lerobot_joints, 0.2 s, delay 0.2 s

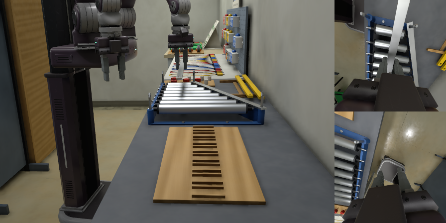R joints 52 -2 35 122 0 25 1, 220 -391 147, 0 0 -100, -79 -61 0, 40. L joints -41 30 23 85 -1 43 139, 388 -99 136, 1 1 -100, 99 13 1, 19. Torso joints 706. Base. Camera 598 -1358 325, -20 94 -28, 98 20 -3
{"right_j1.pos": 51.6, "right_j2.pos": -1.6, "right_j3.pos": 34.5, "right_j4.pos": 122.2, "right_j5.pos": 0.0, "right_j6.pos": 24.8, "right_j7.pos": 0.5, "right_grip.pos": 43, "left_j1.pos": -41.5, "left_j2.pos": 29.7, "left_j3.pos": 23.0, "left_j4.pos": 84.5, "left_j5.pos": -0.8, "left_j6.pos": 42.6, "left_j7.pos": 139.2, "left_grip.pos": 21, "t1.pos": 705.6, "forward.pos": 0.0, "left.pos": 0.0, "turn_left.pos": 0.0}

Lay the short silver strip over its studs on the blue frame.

{"right_j1.pos": 51.6, "right_j2.pos": -1.7, "right_j3.pos": 34.5, "right_j4.pos": 122.3, "right_j5.pos": 0.2, "right_j6.pos": 24.8, "right_j7.pos": 0.4, "right_grip.pos": 43, "left_j1.pos": -54.0, "left_j2.pos": 33.2, "left_j3.pos": 22.2, "left_j4.pos": 81.0, "left_j5.pos": -0.2, "left_j6.pos": 43.5, "left_j7.pos": 151.1, "left_grip.pos": 0, "t1.pos": 705.6, "forward.pos": 0.0, "left.pos": 0.0, "turn_left.pos": 0.0}
